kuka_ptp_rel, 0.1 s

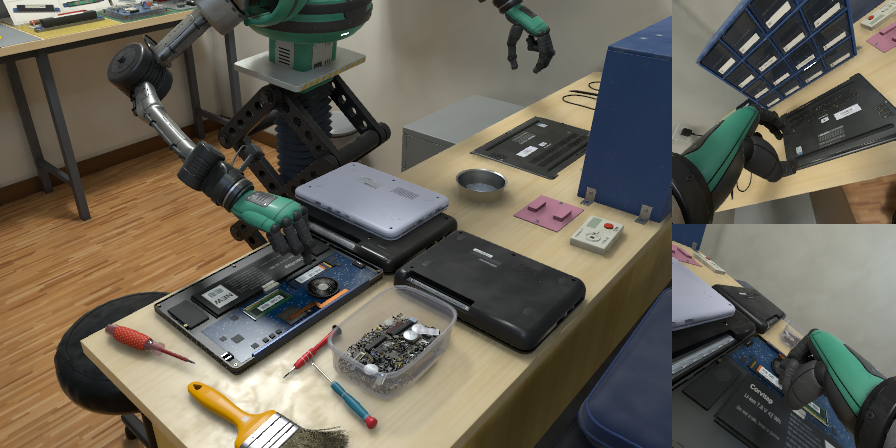R joints -40 36 41 105 100 -32 -53, 365 -513 43, 42 7 -91, 91 4 42, 0, tips 21 44 80, 17 47 124, 6 44 75, -10 40 66, -23 39 59. L joints 34 92 -38 137 50 -56 58, 425 287 161, 3 1 -100, -100 1 -3, 40, tips 15 -20 124, 23 -74 125, 6 -74 125, -10 -40 66, -21 -39 60. Torso joints 240. Base. Camera 871 -1137 584, -50 70 -51, 82 57 -2

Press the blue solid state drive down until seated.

R: PTP_REL {A1 2.98, A2 -3.04, A3 0.84, A4 -2.28, A5 3.56, A6 -3.51, A7 -7.59}
L: GRIP(40.2)
